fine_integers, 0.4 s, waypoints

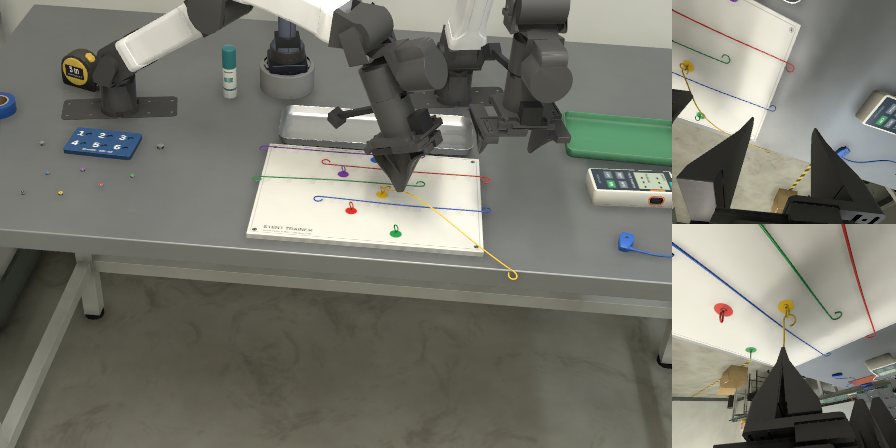R 405 135 852, 28 36 -89, -74 67 4, 0. L 397 296 911, 5 -3 -100, 2 100 -3, 75. Camera 1633 -139 1714, -79 12 -60, 12 99 3
40502,13519,85168,-10852,24852,3073,0,39665,29586,91070,274,30951,-419,7500

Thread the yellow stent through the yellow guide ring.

40738,12687,84552,-7466,26667,3058,0,39668,29581,91072,277,30950,-419,7500
